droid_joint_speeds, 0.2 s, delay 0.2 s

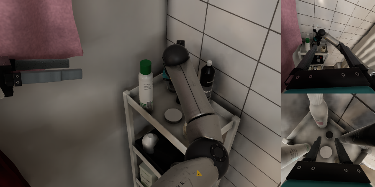R joints 74 42 -55 71 -124 84 32, 602 -301 90, 46 -8 -88, -19 -98 -1, 47. L joints 164 42 -117 134 83 -16 -92, 306 -82 395, 51 -81 -29, -74 -59 33, 80. Torso joints 277. Camera -66 -278 697, 72 12 -69, 12 -99 -4

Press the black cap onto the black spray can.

[0.00, -0.02, -0.01, -0.04, -0.01, -0.02, -0.01, 0.41, 0.00, 0.00, 0.00, 0.00, 0.00, 0.00, 0.00, 0.00, 0.000]
